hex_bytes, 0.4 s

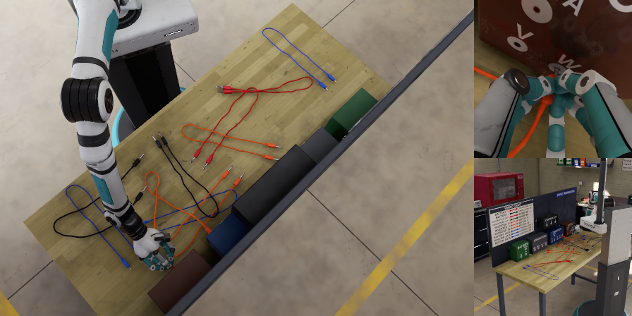R -180 1297 47, 53 61 -58, -83 24 -50, 5, tips 0 -8 144, 9 -2 144, 5 8 144, -5 14 146, -12 -9 146. Base. Camera 1351, 4 95 31, 100 -4 0

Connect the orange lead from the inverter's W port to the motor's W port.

87B7C6898800800800EE58008337CD7BF80D7B37D97CC7B38277CD7B384081B7B37FC7FE7FE
